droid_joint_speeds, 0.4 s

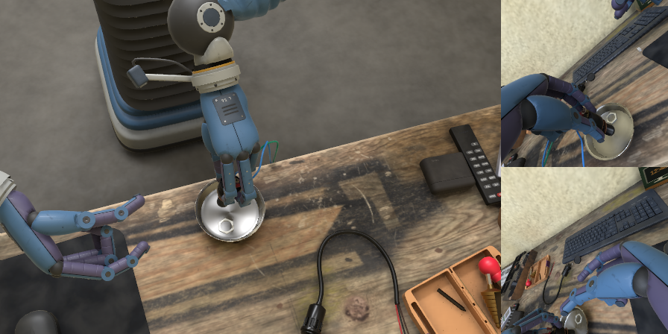R joints 98 44 -78 77 114 -39 70, 968 -164 1070, 2 97 -23, 92 -11 -38, 23, tips 16 14 144, 15 70 142, 6 34 81, -9 32 70. L joints 117 21 -104 90 56 -70 87, 904 -27 981, 25 -3 -97, -96 -13 -24, 28, tips 14 -24 146, 24 -64 142, 6 -68 143, -9 -36 57. Torso joints 232. Camera 1209 -129 1658, -42 19 -89, 31 95 6

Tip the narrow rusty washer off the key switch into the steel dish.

[0.01, 0.00, 0.00, 0.00, -0.01, 0.00, 0.01, 0.79, 0.000, 0.000, 0.000, 0.000, 0.000, 0.000, 0.000, 0.000, 0.000, 0.000, 0.000, 0.000, 0.09, -0.20, -0.15, -0.11, 0.04, -0.12, -0.37, 0.89, 0.000, 0.000, 0.000, 0.000, 0.000, 0.000, 0.000, 0.000, 0.000, 0.000, 0.000, 0.000, -0.006]
